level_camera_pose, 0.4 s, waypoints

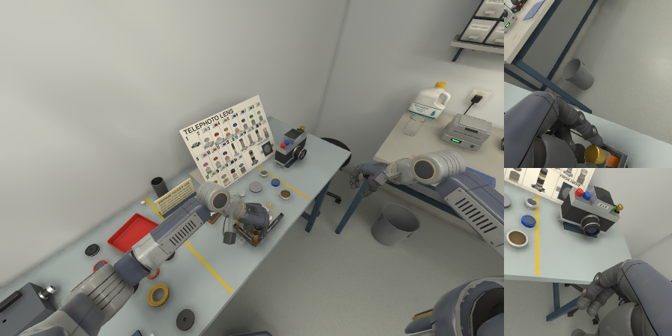R 344 509 411, 0 100 0, -28 0 96, 21, tips 14 29 124, 23 64 125, 7 65 125, -10 40 66, -21 39 60. L 14 626 321, 0 100 0, -98 0 -19, 4, tips 6 -31 125, 24 -56 126, 7 -45 71, -9 -41 63, -22 -40 57. Base. Camera 701, 0 71 71, 100 0 0
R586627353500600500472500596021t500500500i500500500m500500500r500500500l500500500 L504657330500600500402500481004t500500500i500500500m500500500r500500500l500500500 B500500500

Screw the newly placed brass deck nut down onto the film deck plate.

Ri500500501l500501499 Lt494500500i506499500l501500499 B500499500
